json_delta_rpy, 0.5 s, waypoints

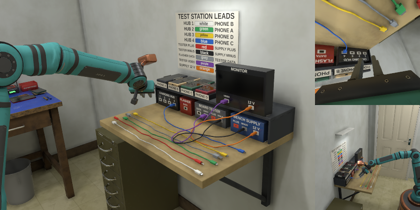R 886 233 113, 60 49 -63, -63 78 0, 24. Camera 67 -878 535, 59 74 -33, 77 -64 -7

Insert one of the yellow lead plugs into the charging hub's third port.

{"arm": {"position": {"x": -23.3, "y": 26.7, "z": -4.5}, "rotation": {"roll": -0.3, "pitch": 0.8, "yaw": 37.8}}}
